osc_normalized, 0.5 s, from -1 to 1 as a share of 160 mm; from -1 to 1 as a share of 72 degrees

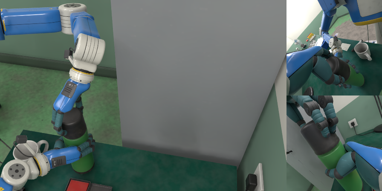R 445 -44 136, 17 94 -31, 98 -18 0, 51, tips 17 17 123, 22 82 124, 5 84 125. L 441 -64 238, 0 1 -100, 50 87 0, 64, tips 15 -7 124, 22 -85 125, 5 -86 125. Camera 659 -627 909, -1 71 -71, 100 2 0

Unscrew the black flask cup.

[0.000, 0.000, 0.000, 0.000, 0.000, 0.000, 0.26, 0.000, 0.000, 0.000, 0.000, 0.000, 0.000, 0.000, 0.000, 0.000, -0.001, -0.001, -0.002, 0.005, -0.002, 0.426, 0.03, 0.019, -0.004, -0.001, 0.000, 0.000, 0.000, -0.005, 0.008, -0.001]
